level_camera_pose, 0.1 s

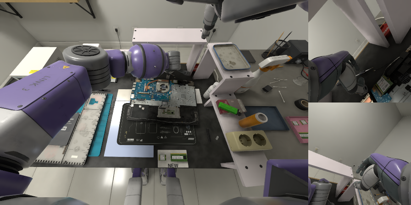R 145 154 311, 15 91 39, 32 -42 85, 26, tips 15 26 125, 24 67 125, 6 67 125, -10 40 66. L 88 484 452, -14 98 10, -29 6 -96, 18, tips 20 -22 105, 17 -66 108, 7 -44 74, -10 -40 65. Base. Head 0 63. Camera 501, 0 89 45, 100 0 0
R536539328515591539532458585026t500500500i500500500m500500500r500500500 L522621363486598510471506404018t500500500i500500500m500500500r500500500 B500500500 E500500

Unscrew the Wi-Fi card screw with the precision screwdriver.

L517618365499600510467509406013t498495501 E500499
